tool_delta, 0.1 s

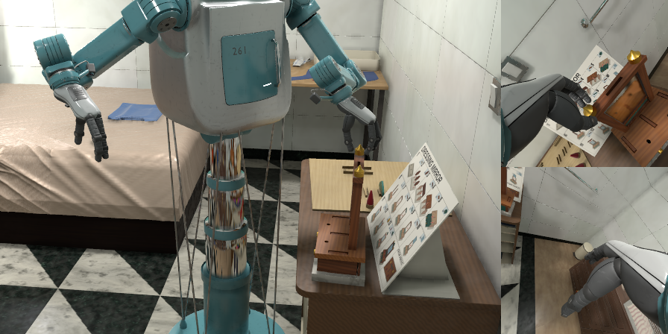R -349 437 1187, 0 100 1, 65 1 -76, 96, tips 15 -12 123, 21 106 124, 4 106 125. L 300 524 1443, 3 100 -2, -91 4 41, 30, tips 15 -24 125, 24 -69 126, 7 -69 125. Base. Camera 832, 1 38 93, 100 -1 0

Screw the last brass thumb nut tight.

R500500500t500500500i500500500 L500500500500499497501t500500500m500500500 B500500500
